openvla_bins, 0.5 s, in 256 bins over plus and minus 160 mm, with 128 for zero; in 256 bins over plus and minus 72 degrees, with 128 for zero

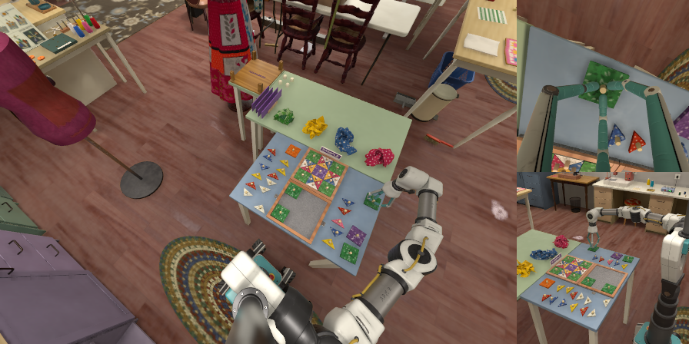R 643 157 1043, 1 46 89, -65 67 -35, 17, tips 0 -14 200, 13 8 200, -13 8 200. Base. Camera 1034, -1 -45 -89

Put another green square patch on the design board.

128 129 130 128 128 128 11 128 132 128 124 125 128 132 125 128 128 128 128
